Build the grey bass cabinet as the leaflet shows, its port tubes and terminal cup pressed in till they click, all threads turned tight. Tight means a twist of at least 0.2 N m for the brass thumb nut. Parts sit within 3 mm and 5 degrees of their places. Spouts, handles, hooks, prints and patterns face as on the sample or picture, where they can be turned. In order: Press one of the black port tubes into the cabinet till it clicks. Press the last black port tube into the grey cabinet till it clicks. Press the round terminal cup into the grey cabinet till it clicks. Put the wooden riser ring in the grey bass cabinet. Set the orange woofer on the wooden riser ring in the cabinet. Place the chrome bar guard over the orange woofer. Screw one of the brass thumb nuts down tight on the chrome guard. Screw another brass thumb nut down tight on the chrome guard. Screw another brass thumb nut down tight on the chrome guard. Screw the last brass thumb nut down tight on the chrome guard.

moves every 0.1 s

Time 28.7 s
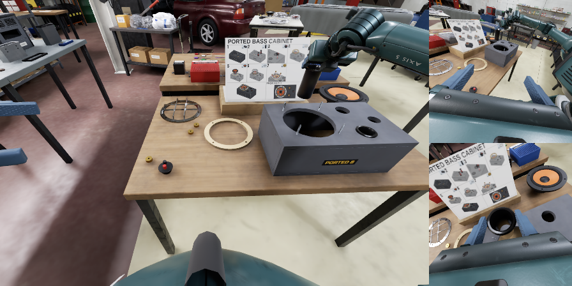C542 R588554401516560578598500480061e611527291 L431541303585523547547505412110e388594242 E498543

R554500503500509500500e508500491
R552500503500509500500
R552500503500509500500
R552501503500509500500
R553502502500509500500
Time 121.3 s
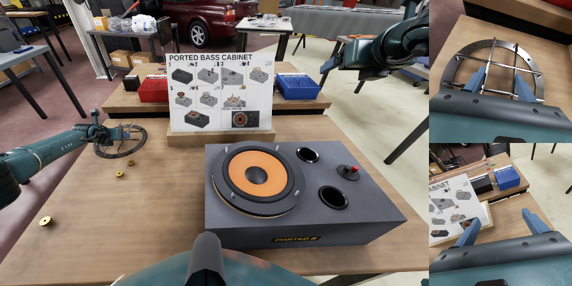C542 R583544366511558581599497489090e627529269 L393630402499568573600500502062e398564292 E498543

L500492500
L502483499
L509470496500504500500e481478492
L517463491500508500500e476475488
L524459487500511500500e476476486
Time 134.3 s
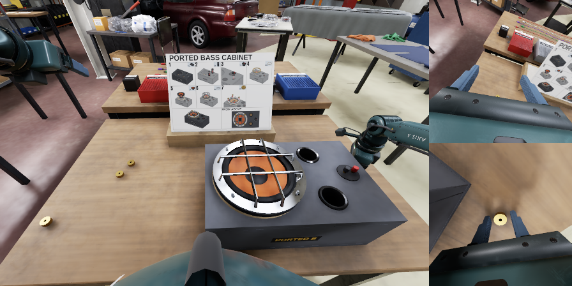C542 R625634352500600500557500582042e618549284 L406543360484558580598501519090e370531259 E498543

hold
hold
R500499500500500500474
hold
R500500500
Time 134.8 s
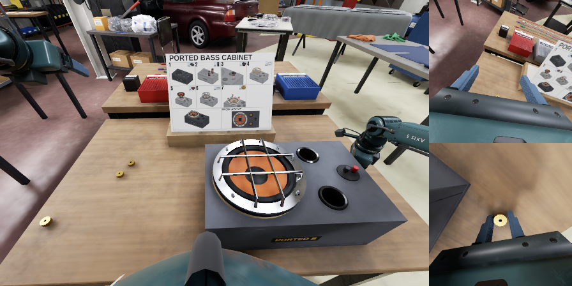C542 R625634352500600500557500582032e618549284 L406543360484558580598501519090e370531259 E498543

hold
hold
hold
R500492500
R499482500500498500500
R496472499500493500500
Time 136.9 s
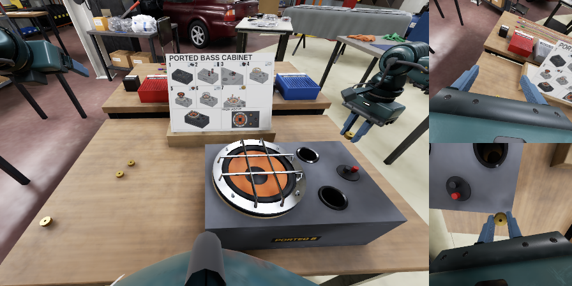C542 R599586348500600500462500593026e623532278 L406543360484558580598501519090e370531259 E498543

R468497494500482500500
R467499494500482500500e494496509
R466499495499482500500e492494511
R466497494500482500500
R466496494500482500500
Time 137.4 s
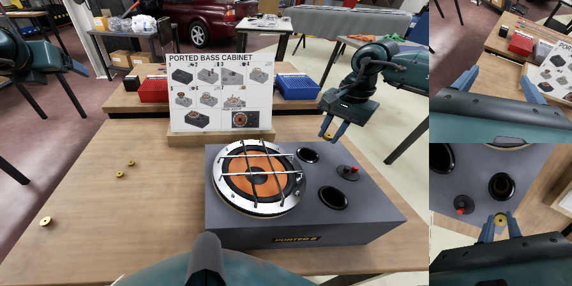C542 R582585346500600499435500576026e619530282 L406544360484558580598501519090e370531259 E498543

R466495494500482500500
R466495495500482500500
R466494495500482500500
R467493494500482500500
R467492494500482500500
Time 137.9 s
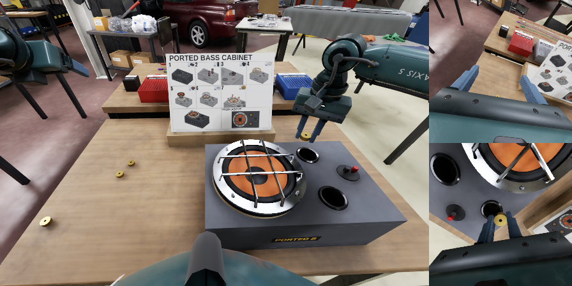C542 R562582342500600500412500547026e613529289 L406543360484558580598501519090e370531259 E498543

R467492495500482500500e485493514
R468493495500483500500e484493514
R473498495500486500500e486496512
R479504497500489500500e489498509
R489508499500494501500e493502506
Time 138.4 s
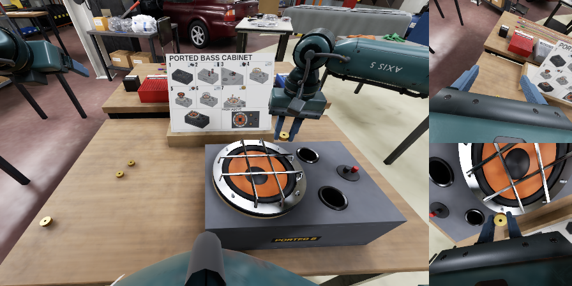C542 R547579340501600500402501521026e606526296 L406544360484558580598501519090e370531259 E498543

R496509500500498501500
R500506500
R500502499500500500500
R500500500
L500500500
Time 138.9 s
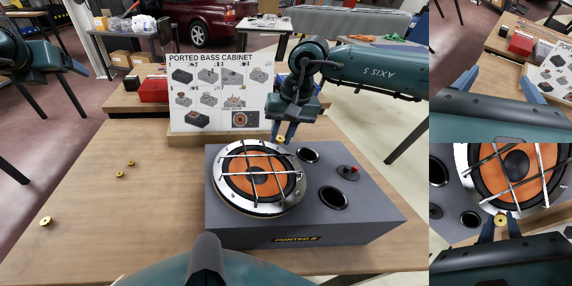C542 R545582340500600500402500517026e605527296 L406543360484558580598501519090e370531259 E498543

hold
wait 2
R500501500
R501503500
R501505500
R501505501
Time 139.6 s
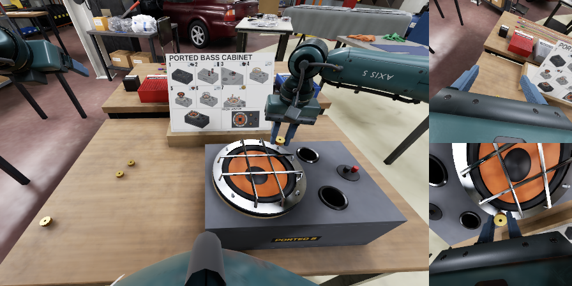C542 R545584340500600500402500517026e606528296 L406543360484558580598501519090e370531259 E498543

R501505501
R501505500
R501505500
R500505500
R500505500
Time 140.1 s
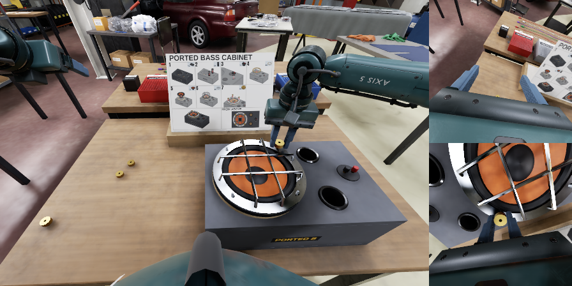C542 R546586340500600500402500517026e606529296 L406543360484558580598501519090e370531259 E498543

R500505500
R500503500
R500502500
hold
hold
R500500500
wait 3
R500501500500514500504
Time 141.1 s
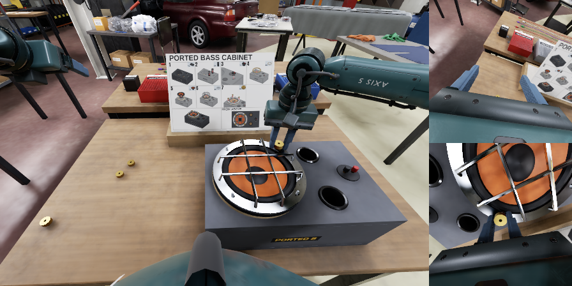C542 R546587340500600500402500517026e606530296 L406543360484558580598501519090e370531259 E498543

R500502500500529500500
R500502500500542500500
R500502500499550500500
R500502500499554500500e498497501
R500502500500555500500
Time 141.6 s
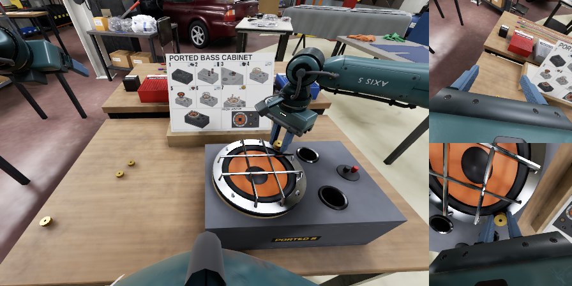C542 R546587340500600500452500588026e606529297 L406543360484558580598501519090e370531259 E498543

R500502500500556500500
R500502500499555500500
R500502500499556500500e499495500
R500502500500555500500
R500502499500555500500
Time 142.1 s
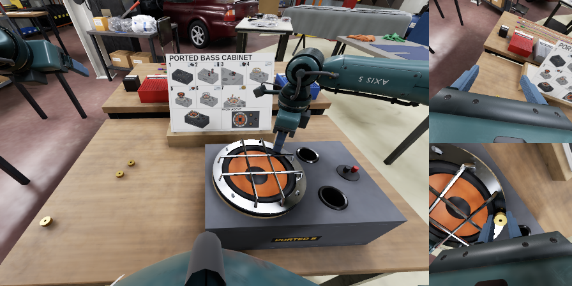C542 R546588340500600500551500586026e605527296 L406543360484558580598501519090e370531259 E498543

R500502499499555500500
R500502499499556500500
R500502499500555500500
R500502499500555501500e500496499
R500502499499556501500
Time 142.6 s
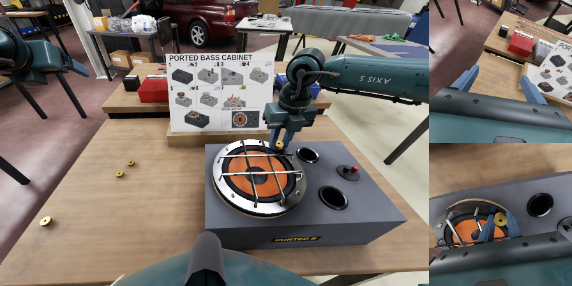C542 R546588340500600500600500499026e605526296 L406543360484558580598501519090e370531259 E498543

R500502499499555500500
R500502499500556500500
R500502499500555500500
R499502499499555501500e500495499
R499502499499554501500
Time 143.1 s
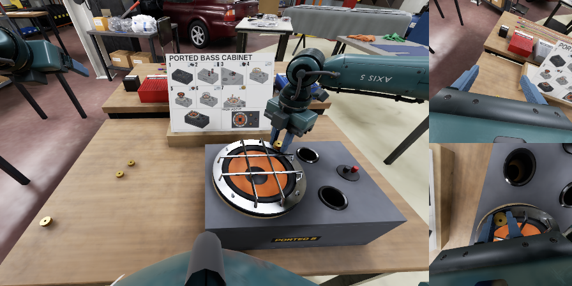C542 R546588340500600500549500413026e605524296 L406543360484558580598501519090e370531259 E498543

R499502499500553500500
R499501499500545500500
R499501499500535501500
R499501500500520501500
hold
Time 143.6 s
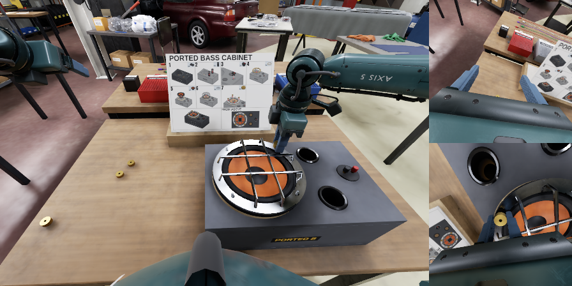C542 R546588340500600501488501401026e605523296 L406543360484558580598501519090e370531259 E498543

R499501500500501500500
hold
hold
R500500500500500500500
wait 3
R500500500500500500510
R500500500500500500509
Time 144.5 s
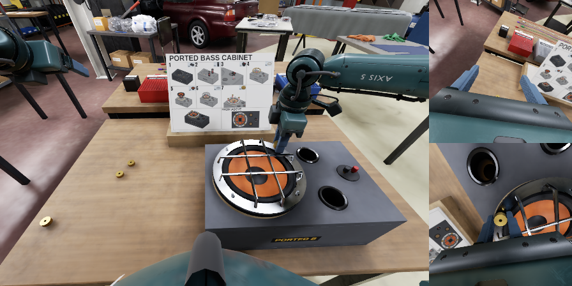C542 R546588340500600501488501401027e605523296 L406543360484558580598501519090e370531259 E498543

hold
hold
R500500500500499500500
R500501500500489500500
R499501500499475500500
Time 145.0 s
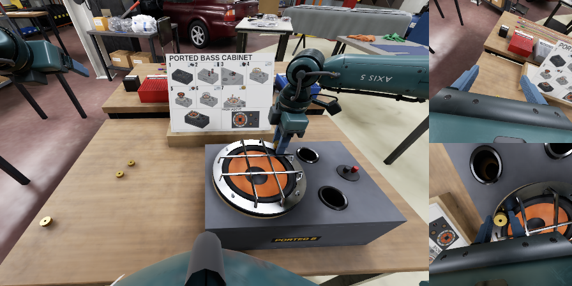C542 R546588340500600500499500400035e605523296 L406543360484558580598501519090e370531259 E498543

R499501500499462500500
R500501500500452500500
R501500500501448499500
R500500500501446499500e500500500
R500500500500446500500
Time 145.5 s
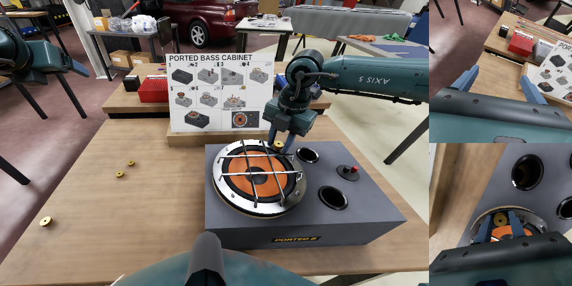C542 R546588340501600500580500439035e605525296 L406543360484558580598501519090e370531259 E498543

R500500500500445500500
R500500500500446499500
R500500500500446499500
R500500500500445499500e500500500
R501500500500445499500
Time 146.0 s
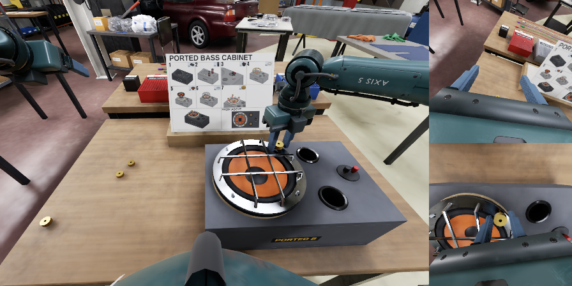C542 R546588340501600501593499537035e605527296 L406543360484558580598501519090e370531259 E498543

R500500500500446500500
R500500500500446500500
R500500500500447499500
R500500500500446499500e500500500
R499500500500446500500
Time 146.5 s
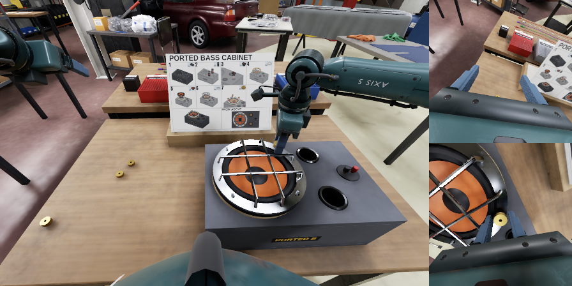C542 R546588340501600501518499598035e606528296 L406543360484558580598501519090e370531259 E498543

R499500500500446500500
R500500500500445499500
R500500500500445499500e500500500
R500500500500446500500
R500500500500447500500
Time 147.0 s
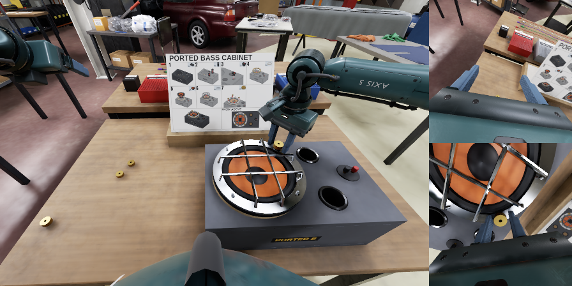C542 R546588340500600501431499573035e606529296 L406543360484558580598501519090e370531259 E498543

R501500500500447499500
R500500500500446499500e500500500
R500500500500446499500
R500500500500446499500
R500500500500454500500
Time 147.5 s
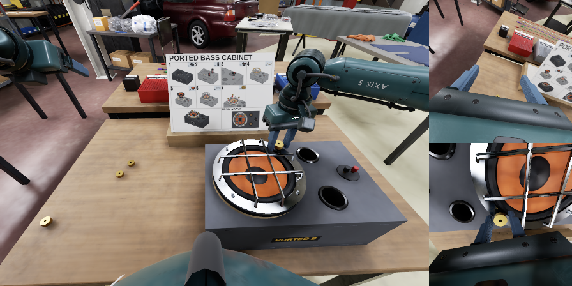C542 R546588340500600501404500472035e606531296 L406543360484558580598501519090e370531259 E498543

R500501500500462500500
R500500500500478500500
R500500500500492500500
R500500500
R500500500500500500487
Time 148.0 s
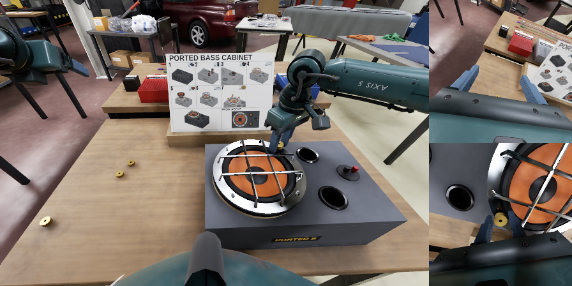C542 R546588340499600501415500447035e606532296 L406543360484558580598501519090e370531259 E498543

R500500500
hold
R500501500
R500501500500501500500
R500501500500511500493
R500501500500525500504e498496501
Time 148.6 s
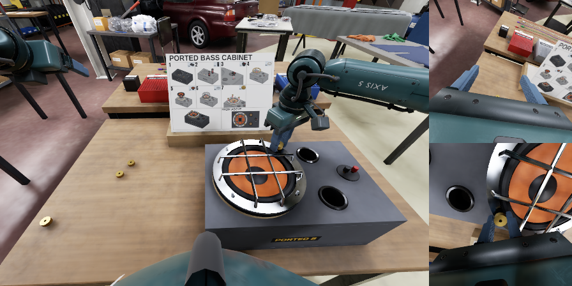C542 R546588340499600501414500449026e606532296 L406543360484558580598501519090e370531259 E498543

R500501500500538500500
R500501500500548500500
R500501500500553501500
R500501500500554501500
R500501500500554501500e499496500
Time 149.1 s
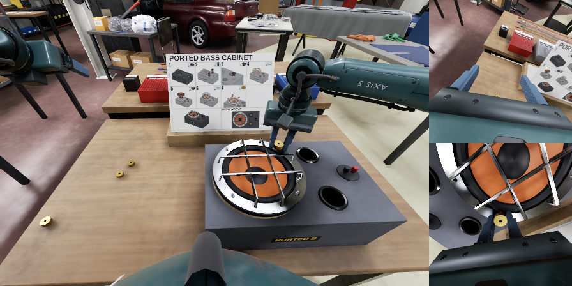C542 R546588340500600501404500528026e606531296 L406544360484558580598501519090e370531259 E498543

R500501500500554501500
R500500500500555501500
R500500500500554501500
R500500500500553501500
R500500500500554501500e501497499
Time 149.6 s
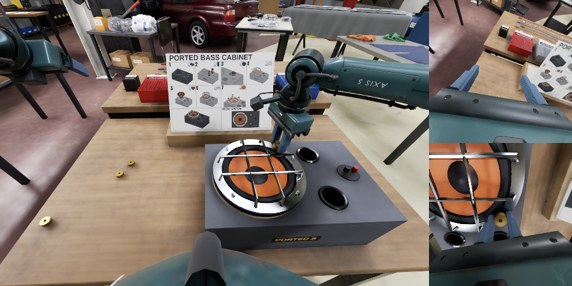C542 R546588340501600501484500599026e606529296 L406543360484558580598501519090e370531259 E498543

R500500500501554501500
R500500500501555500500
R500500500500554500500e499496500
R500500500500554501500
R500500500500554501500
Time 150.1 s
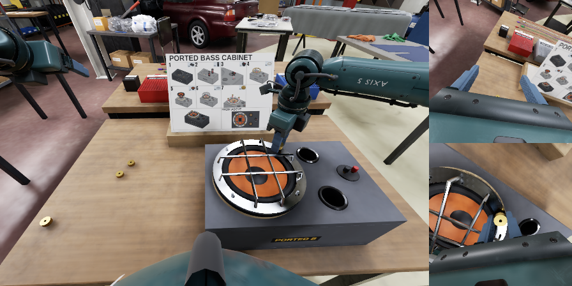C542 R546588340501600500569499573026e605528296 L406544360484558580598501519090e370531259 E498543

R500500500500555500500
R500500500500555500500e499495500
R500500499500554501500
R500500499500554501500
R500500499500554501500
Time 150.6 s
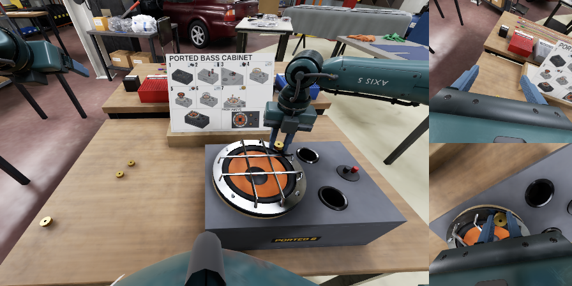C542 R546588340501600500598499479026e605526296 L406544360484558580598501519090e370531259 E498543

R500500499500554501500
R500500500500555501500e500496499
R500500500500554501500
R499500500500553501500
R499500500500547501500
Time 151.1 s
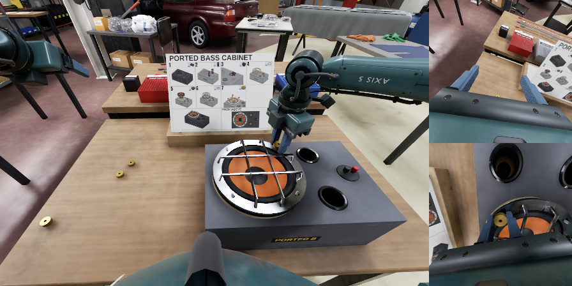C542 R546588340500600500524500403026e605525296 L406544360484558580598501519090e370531259 E498543

R499500500500538501500
R500500500500522500500
R500500500500508500500
hold
hold
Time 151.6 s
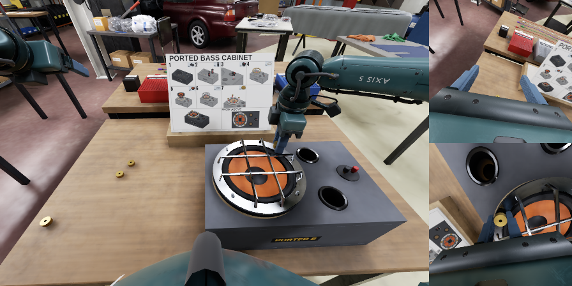C542 R546588340500600500487500401026e605525296 L406544360484558580598501519090e370531259 E498543

R499500500500500500510
R499500500500500500509
hold
hold
R501500500500495500500e500497499
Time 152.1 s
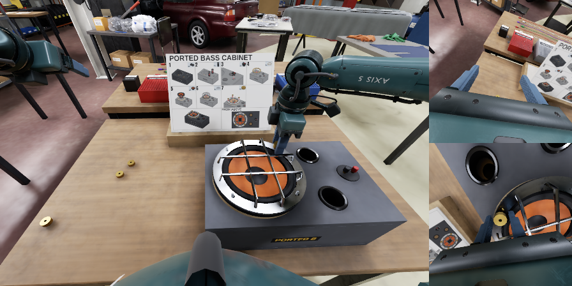C542 R546588340500600500488500401035e605525296 L406544360484558580598501519090e370531259 E498543

R501500500500483500500e500497499
R500499500500469500500
R500500500500457500500
R500501500500449500500
R500500500500446500500
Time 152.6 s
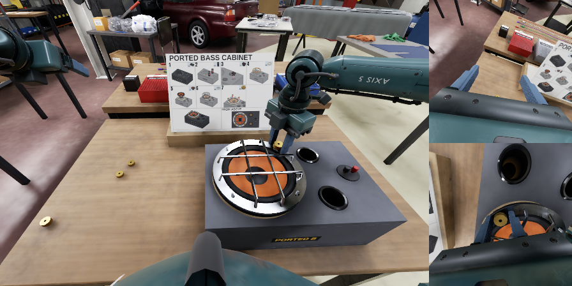C542 R546588340500600500558500418035e605525296 L406543360484558580598501519090e370531259 E498543

R500500500500446500500e500500500
R500500500500446500500
R500500500500446500500
R500500500500446500500
R500500500500446500500
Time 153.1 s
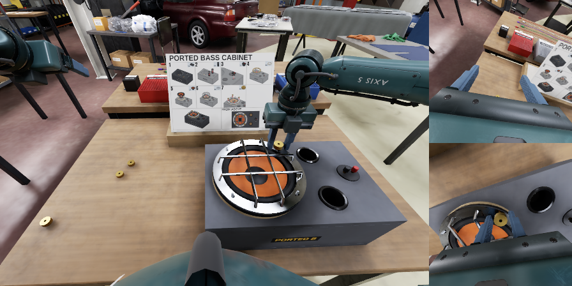C542 R546588340500600499600500506035e605527296 L406543360484558580598501519090e370531259 E498543

R500500500500446500500
R500500500500446500500e500500500
R500500500501446500500
R500500500500446500500
R500500500500446500500
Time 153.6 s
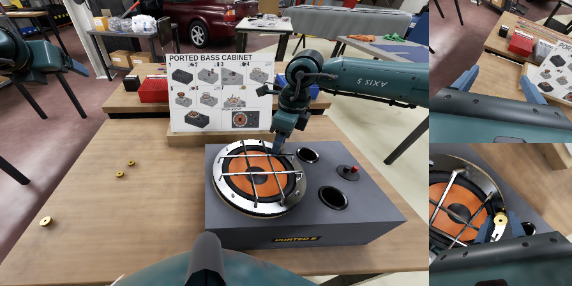C542 R546588340501600499547500588035e605528297 L406543360484558580598501519090e370531259 E498543

R500500500500446500500
R500500499500446500500e500500500
R500500500500446500500
R500500500500446500500
R500500500500446500500
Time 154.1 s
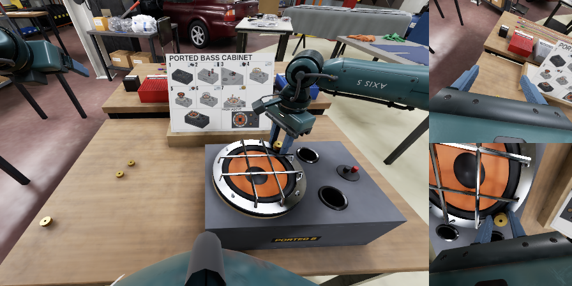C542 R546588340500600500449500586035e606530297 L406543360484558580598501519090e370531259 E498543

R500500500500447500500
R500500500500446500500e500500500
R500500500500446500500
R500500501500446500500
R500500500500446500500
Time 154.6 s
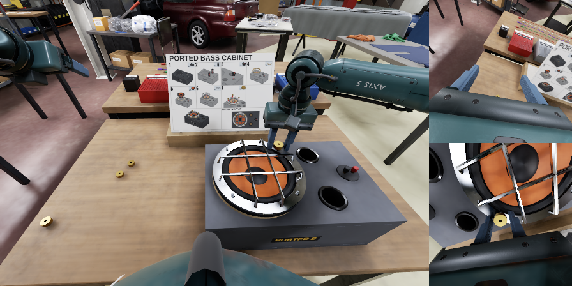C542 R546588340500600500400500501035e606531297 L406544360484558580598501519090e370531259 E498543

R500500500501450500500e501499499
R500500500501458500500
R500500500500469499500
R500500500500485499500
R500500500500496500500
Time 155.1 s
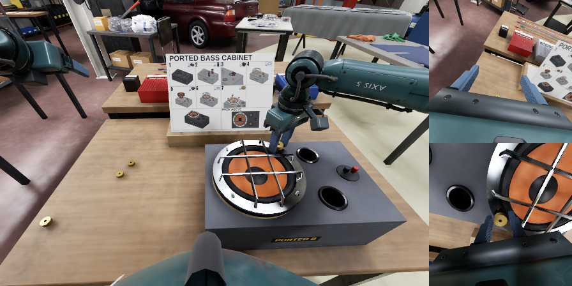C542 R546588340501600500415501448035e606531297 L406544360484558580598501519090e370531259 E498543

hold
R500500500500500500486
hold
R500501500
hold
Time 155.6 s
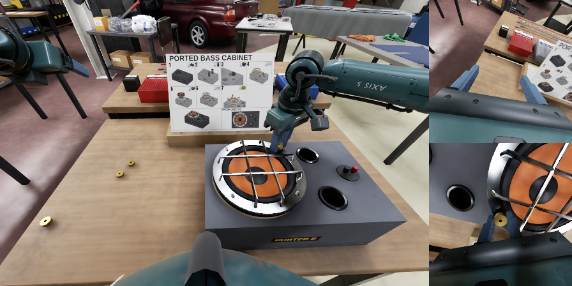C542 R546589340500600500415501447026e606531297 L406544360484558580598501519090e370531259 E498543

R500501500500506500500
R500501500500518500493
R500501500500531500504
R500501500500543500500
R500501500500551500500
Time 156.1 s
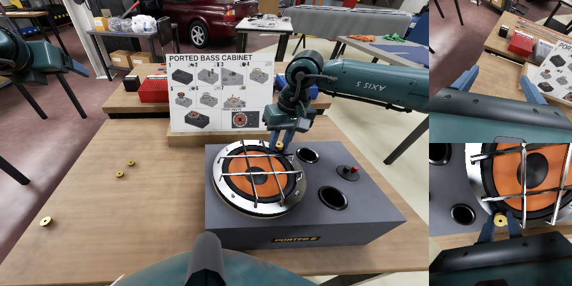C542 R546589340501600500400501499026e606531297 L406544360484558580598501519090e370531259 E498543

R500501500500554501500e499496500
R500501500500554501500
R500500500500554501500
R500500500500555501500
R500500500500555500500
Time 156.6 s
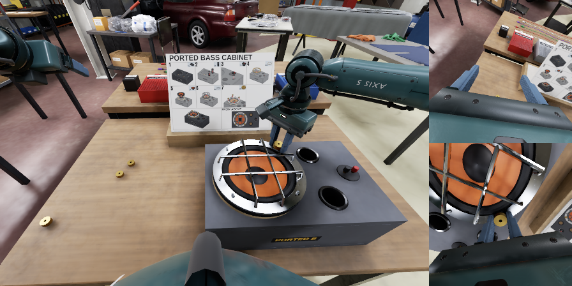C542 R546588340501600500447500585026e606530297 L406543360484558580598501519090e370531259 E498543

R500500500500554500500e499495500
R500500500500553500500
R500500500500553500500
R500500500500553501500
R500500500500554501500
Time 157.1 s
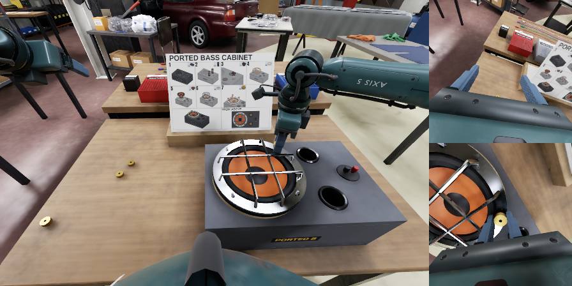C542 R546588340500600500544500590026e605529297 L406543360484558580598501519090e370531259 E498543

R500500500500555500500
R500500499500554500500e500494499
R500500499500555500500
R500500499499553500500
R500500499499553500500
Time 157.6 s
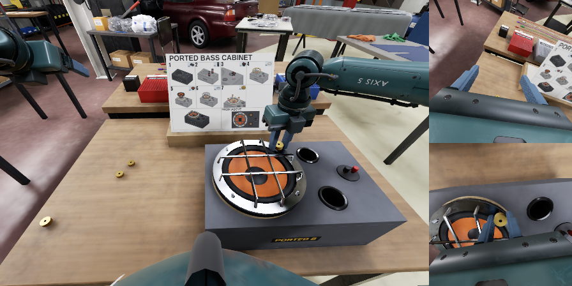C542 R546589340500600500600500509026e605527296 L406544360484558580598501519090e370531259 E498543

R500500499500554500500
R500500499500555500500
R500500499500555501500e500495499
R500500500500554501500
R500500500500553500500
